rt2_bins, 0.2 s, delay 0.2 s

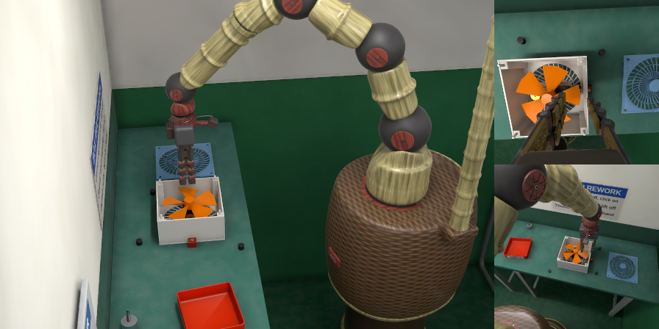R 494 -359 128, -1 0 -100, -27 -96 1, 41. Base. Camera 962 1227 1344, -31 -75 -59, -92 38 0

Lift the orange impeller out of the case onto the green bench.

0 132 141 122 128 128 128 177 128 128 128
